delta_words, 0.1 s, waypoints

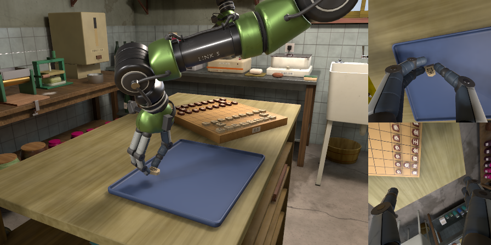R 146 99 1284, -21 96 16, -69 -26 67, 126, tips 0 -75 146, 12 74 147, -12 74 147. L -81 304 621, -17 98 6, 68 7 73, 15, tips 0 17 145, 12 -14 146, -12 -16 147. Base. Camera 349, 0 31 95, 100 1 0

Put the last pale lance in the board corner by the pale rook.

R right 0 L right 53 up 6 away 50 cw 25 tipleft 7 close 14t500498499i500500500m500504498 B500500500
